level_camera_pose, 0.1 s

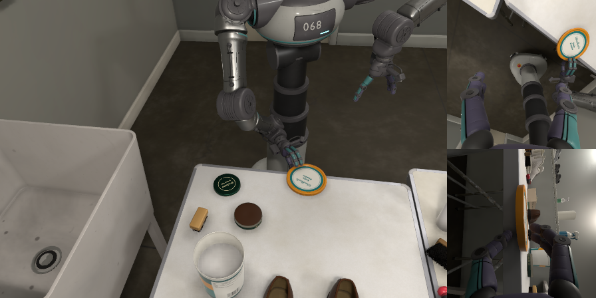R 154 762 667, 35 9 -93, 3 -100 -8, 22, tips 0 -17 96, 8 16 96, -8 16 97. L 335 546 708, 0 100 0, -96 0 -27, 83, tips 0 50 96, 8 -49 97, -8 -49 97. Camera 766, -6 71 70, 100 8 0
R538690417535509407503400492022t500500500i500500500m500500500 L584637427500600500404500473083t500500500i500500500m500500500

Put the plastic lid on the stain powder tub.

R539690416535509407503400492021m500499500
